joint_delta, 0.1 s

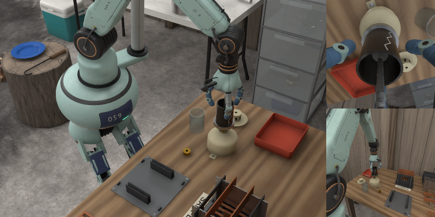R joints -28 21 104 -5 47 -113, 406 228 189, -1 1 -100, -81 58 1, 76, tips 0 -46 146, 40 23 146, -40 23 146. Torso joints 250. Base. Camera 1109 -491 989, -65 43 -63, 58 81 -4

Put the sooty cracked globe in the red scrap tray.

R500502503499493502501t500500501i500500500m499501500 B500500500
